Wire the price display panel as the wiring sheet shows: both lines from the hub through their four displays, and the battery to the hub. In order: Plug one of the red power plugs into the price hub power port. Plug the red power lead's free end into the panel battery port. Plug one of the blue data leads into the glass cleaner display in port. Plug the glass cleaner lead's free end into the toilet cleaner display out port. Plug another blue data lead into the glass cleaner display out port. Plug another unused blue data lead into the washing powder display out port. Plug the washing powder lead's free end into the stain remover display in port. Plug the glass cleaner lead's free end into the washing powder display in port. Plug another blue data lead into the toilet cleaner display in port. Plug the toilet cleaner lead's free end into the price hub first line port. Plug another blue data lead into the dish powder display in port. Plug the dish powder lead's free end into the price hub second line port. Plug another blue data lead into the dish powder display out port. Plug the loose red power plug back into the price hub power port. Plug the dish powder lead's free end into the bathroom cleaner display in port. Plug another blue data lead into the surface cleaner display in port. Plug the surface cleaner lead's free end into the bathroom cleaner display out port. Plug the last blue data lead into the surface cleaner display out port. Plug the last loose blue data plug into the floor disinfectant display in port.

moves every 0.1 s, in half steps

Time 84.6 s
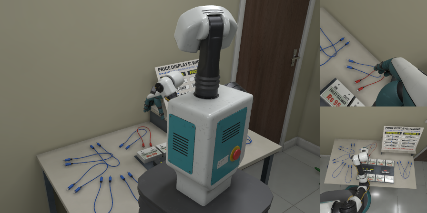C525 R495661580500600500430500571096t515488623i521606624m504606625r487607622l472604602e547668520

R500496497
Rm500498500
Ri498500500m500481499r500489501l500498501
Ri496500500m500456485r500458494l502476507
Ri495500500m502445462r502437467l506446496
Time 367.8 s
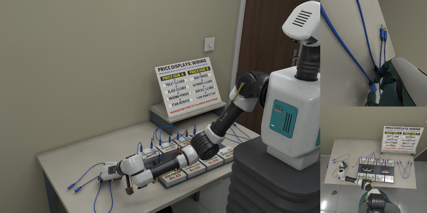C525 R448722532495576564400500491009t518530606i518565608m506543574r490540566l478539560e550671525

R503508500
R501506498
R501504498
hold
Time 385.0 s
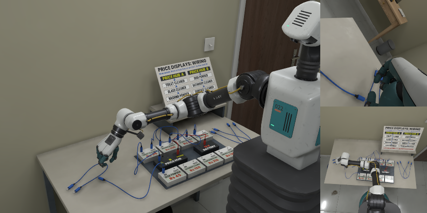C525 R444699528481598512443499418009t518530606i518565607m506543574r490540566l479538559e542644565

R456546529514480521500
R470552519510486516500
R485546509507492511500
R496528502
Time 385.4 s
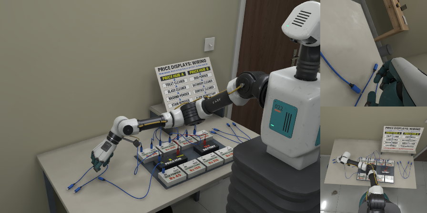C525 R436709533469594516452499412009t518530606i518565607m506543574r490540566l479538559e539650557

hold
hold
hold
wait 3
R506496499
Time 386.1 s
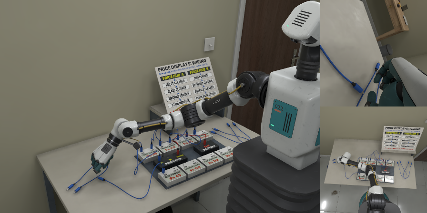C525 R436710533468593516452499412009t518530606i518565607m506543574r490540566l479538559e539651556

hold
hold
hold
R502500497505500507500
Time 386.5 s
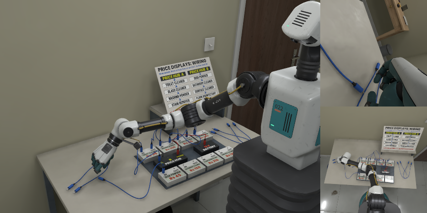C525 R437710533468593516452499412009t518530606i518565607m506543574r490540566l479538559e540650556

R502506494509500515500
R503512492511498519500
R502512494513500523500
R504516495513500523500
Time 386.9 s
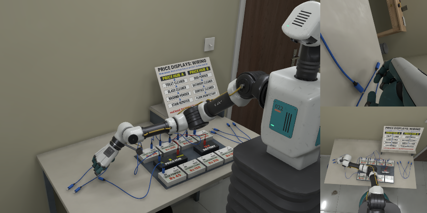C525 R436713533457587523453500412009t518530606i518565607m506543574r490540566l479538559e544654556

R504518495513500523500
R502520494512500520500
R504522495511500519500
R502526497
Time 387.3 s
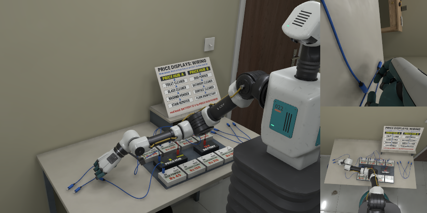C525 R436717532445578530453500412009t518530606i518565607m506543574r490540566l479538559e549660553

R501528498503500505500
R500520497
R502516497
R503508500
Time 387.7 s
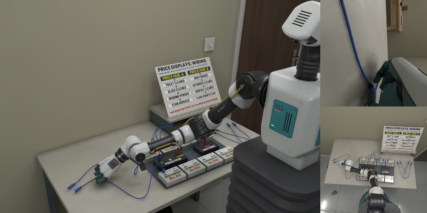C525 R436722532443576531453501412009t518530606i518565607m506543574r490540566l479538559e549662549

R503506500
hold
Rt500500501
hold
Rt500504501i501496501
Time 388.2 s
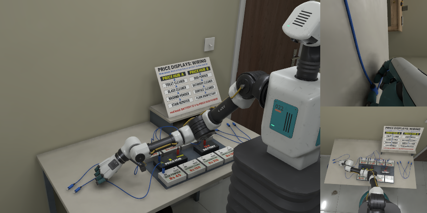C525 R436723532443576531453500412009t517530606i518565607m506543574r490540566l479538559e549662549

hold
Rt500504500i500495500
R503502500i500495500
Ri500495500
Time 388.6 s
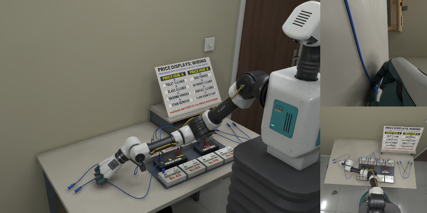C525 R435723532443576531453500412003t517534606i518560608m506543574r490540566l479538559e549662549

Rt500499500i500498500
Rt501501498i501497498m500500499r500500499l500501499
Rt501506496i501493496m500500497r500500497l500501498
Rt502510495i502491495l501500497
